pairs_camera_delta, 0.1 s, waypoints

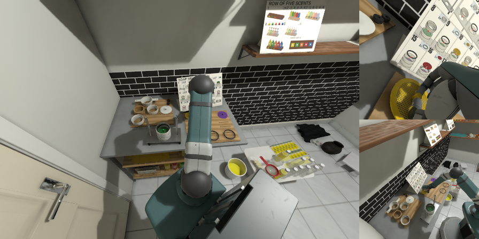R 97 -41 1054, 1 61 79, 9 -79 61, 1, tips 18 34 106, 19 56 108, 6 44 66. Base. Head -39 49. Camera 1598, 0 -66 -75

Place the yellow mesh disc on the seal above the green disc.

position x=-65 y=-14 z=-89 rotation rx=-0.7 ry=-4.1 rz=-4.7 grip=-1 thumb thumb_x=+1 thumb_y=+7 thumb_z=-3 index index_x=+1 index_y=-7 index_z=-4 middle middle_x=+0 middle_y=+1 middle_z=-3 | base forward=+1 left=+0 turn_left=+0.0 | head pan=+0.5 tilt=+0.1
